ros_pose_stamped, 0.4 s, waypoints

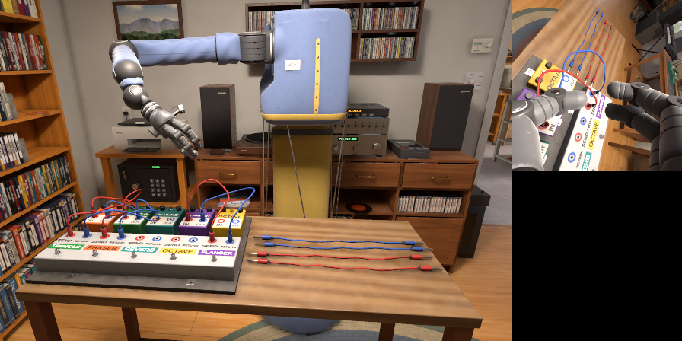R 669 -341 283, 23 76 -60, 76 25 60, 23, tips 0 -24 159, 15 22 160, -15 22 160. Base. Camera 1542 -36 537, -94 -13 -33, -13 99 -1
pose: {position: {x: 0.6685, y: -0.3410, z: 0.2834}, orientation: {x: -0.432, y: -0.785, z: -0.434, w: 0.095}}
gripper: {position: 0.0229}
thumb: {thumb_x: 0.0000, thumb_y: -0.0236, thumb_z: 0.1590}
index: {index_x: 0.0152, index_y: 0.0217, index_z: 0.1600}
middle: {middle_x: -0.0152, middle_y: 0.0219, middle_z: 0.1602}
base: {forward: 0.0000, left: 0.0000, turn_left: 0.000}

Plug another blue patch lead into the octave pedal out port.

pose: {position: {x: 0.6660, y: -0.2083, z: 0.2710}, orientation: {x: -0.255, y: -0.883, z: -0.394, w: -0.008}}
gripper: {position: 0.0227}
thumb: {thumb_x: 0.0000, thumb_y: -0.0237, thumb_z: 0.1587}
index: {index_x: 0.0152, index_y: 0.0221, index_z: 0.1601}
middle: {middle_x: -0.0152, middle_y: 0.0222, middle_z: 0.1600}
